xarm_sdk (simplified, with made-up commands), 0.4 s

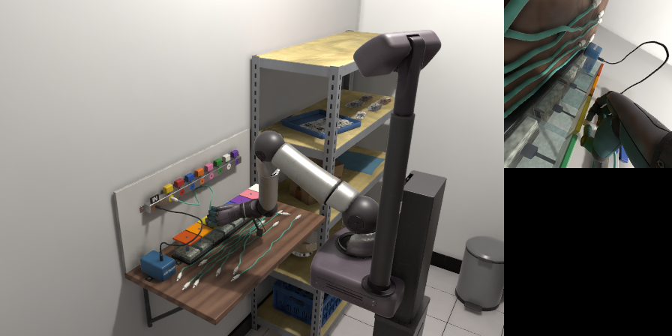R 667 -16 963, 97 -4 -22, 4 100 1, 0, tips 16 35 106, 19 56 108, 7 45 63, -10 43 56, -22 41 51. Base. Camera -328 1153 1854, 51 -76 -41, -83 -56 0
arm.set_servo_cartesian([667.2, -15.9, 962.9, 177.5, 77.3, 175.2])
arm.set_gripper_position(3)
arm.move_thumb(16.3, 34.9, 106.0)
arm.move_index(19.1, 55.6, 108.1)
arm.move_middle(6.5, 44.9, 62.6)
arm.move_ring(-9.8, 43.3, 55.5)
arm.move_little(-21.7, 41.5, 50.9)
base.move(0.0, 0.0, 0.0)

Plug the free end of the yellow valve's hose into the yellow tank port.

arm.set_servo_cartesian([667.2, -15.2, 959.2, 177.4, 77.1, 175.1])
arm.set_gripper_position(0)
arm.move_thumb(19.9, 50.9, 97.8)
arm.move_index(21.9, 39.9, 97.3)
arm.move_middle(6.5, 45.0, 62.6)
arm.move_ring(-9.9, 43.5, 55.1)
arm.move_little(-21.3, 41.5, 50.9)
base.move(0.3, 0.0, 0.0)
